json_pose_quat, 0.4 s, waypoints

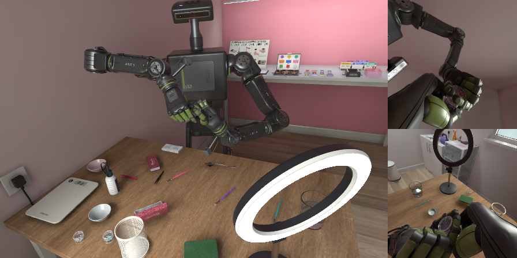R 453 12 278, -19 43 -88, 98 17 -13, 0, tips 16 31 123, 18 46 122, 6 46 60, -10 43 56, -22 42 51. L 459 15 333, 68 -24 69, 64 66 -40, 0, tips 20 -33 122, 18 -48 122, 7 -46 60, -10 -43 56, -22 -42 51. Base. Camera 1202 111 621, -89 -12 -45, -10 99 -8
{"right": {"position": [0.453, 0.012, 0.278], "rotation": [0.219, -0.634, -0.734, -0.103], "gripper": 0.000, "thumb": [0.016, 0.031, 0.123], "index": [0.018, 0.046, 0.122], "middle": [0.006, 0.046, 0.060], "ring": [-0.010, 0.043, 0.056], "little": [-0.022, 0.042, 0.051]}, "left": {"position": [0.459, 0.015, 0.333], "rotation": [0.823, -0.050, 0.388, -0.412], "gripper": 0.000, "thumb": [0.020, -0.033, 0.122], "index": [0.018, -0.048, 0.122], "middle": [0.007, -0.046, 0.060], "ring": [-0.010, -0.043, 0.056], "little": [-0.022, -0.042, 0.051]}, "base": [0.000, 0.000, 0.000]}

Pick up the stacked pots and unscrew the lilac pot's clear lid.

{"right": {"position": [0.453, 0.012, 0.277], "rotation": [0.215, -0.637, -0.733, -0.102], "thumb": [0.021, 0.071, 0.104], "index": [0.025, 0.015, 0.100], "middle": [0.006, 0.046, 0.062]}, "left": {"position": [0.458, 0.013, 0.332], "rotation": [0.823, -0.049, 0.388, -0.413], "thumb": [0.021, -0.070, 0.103], "index": [0.024, -0.019, 0.103], "middle": [0.006, -0.045, 0.063], "little": [-0.022, -0.042, 0.050]}}
